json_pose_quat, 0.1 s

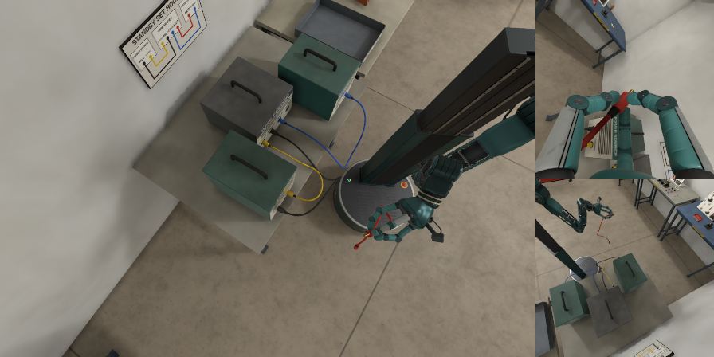R 408 -392 1323, 52 -80 -29, -65 -59 48, 15, tips 0 -17 151, 11 6 150, -16 9 151. Base. Camera 511 -669 2102, -28 -5 -96, -10 99 -3
{"arm": {"position": [0.408, -0.392, 1.323], "rotation": [0.411, 0.780, -0.189, 0.433], "gripper": 0.015, "thumb": [0.000, -0.017, 0.151], "index": [0.011, 0.006, 0.150], "middle": [-0.016, 0.009, 0.151]}, "base": [0.000, 0.000, 0.000]}

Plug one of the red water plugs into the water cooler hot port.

{"arm": {"rotation": [0.410, 0.780, -0.189, 0.433], "gripper": 0.001, "thumb": [-0.001, -0.005, 0.145], "index": [0.010, 0.001, 0.149], "middle": [-0.002, -0.006, 0.141]}, "base": [0.000, 0.000, -0.003]}
